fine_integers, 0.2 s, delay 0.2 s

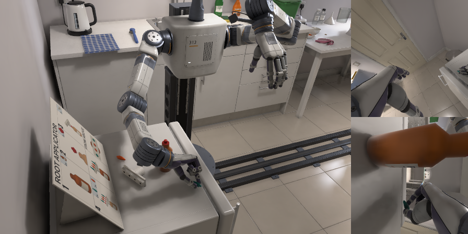R 696 -253 885, 60 40 -69, -53 85 3, 2, tips 15 34 124, 16 58 125, 7 44 67, -10 41 59, -21 40 54. L 625 -17 1226, 0 0 -100, -100 0 0, 96, tips 15 12 123, 21 -106 124, 4 -106 125, -13 -107 122, -28 -104 102. Base. Camera 1301 -581 1638, -76 30 -57, 35 94 3
69573,-25329,88531,-6396,22708,3071,204,1521,3386,12402,1617,5750,12515,651,4429,6675,-972,4052,5888,-2107,3988,5372,62499,-1685,122635,22218,-22195,-1,9600,1507,1198,12309,2108,-10566,12423,399,-10620,12530,-1253,-10689,12155,-2814,-10438,10221,0,0,0

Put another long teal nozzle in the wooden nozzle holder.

67468,-26141,93406,-3712,24294,4322,0,1620,4537,12032,1781,4707,12124,652,4430,6330,-970,4169,5642,-2117,4084,5138,62487,-1701,122630,22224,-22197,3,9600,1507,1198,12309,2108,-10566,12423,399,-10620,12530,-1253,-10688,12155,-2814,-10438,10221,0,0,0
